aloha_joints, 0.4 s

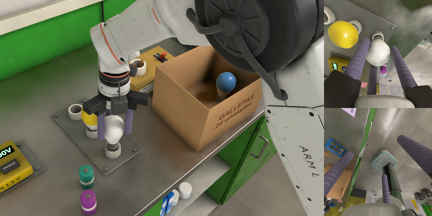R joints 148 -5 -34 86 46 -83 -12, 608 -438 1144, 0 0 -100, 0 -100 0, 116. L joints 148 18 -8 99 -4 -56 -23, 585 414 985, -2 5 -100, -56 -82 -2, 58. Torso joints 738. Camera 100 564 1595, 60 -35 -72, -41 -91 10
[2.582, 0.319, -0.137, 1.734, -0.073, -0.972, -0.402, 0.50, 2.580, -0.084, -0.593, 1.502, 0.805, -1.444, -0.211, 1.00, 0.738]

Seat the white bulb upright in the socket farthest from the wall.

[2.547, 0.323, -0.137, 1.740, -0.092, -0.922, -0.412, 0.48, 2.581, -0.084, -0.593, 1.503, 0.805, -1.444, -0.211, 1.00, 0.738]
